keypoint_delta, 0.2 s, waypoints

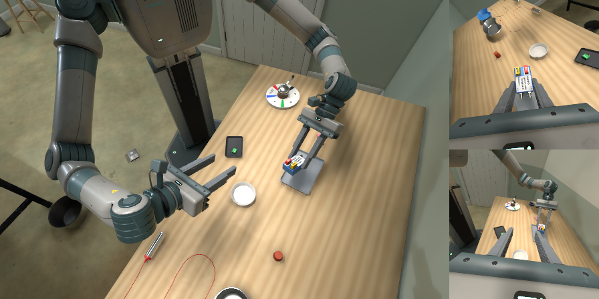R -60 547 297, 57 49 66, 79 -8 -61, 60. L 182 711 390, -44 72 -53, -62 19 76, 44. Camera 819, -8 84 53, 100 9 0

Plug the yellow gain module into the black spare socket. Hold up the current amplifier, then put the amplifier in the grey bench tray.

R500500500 L514506507516505493517521519
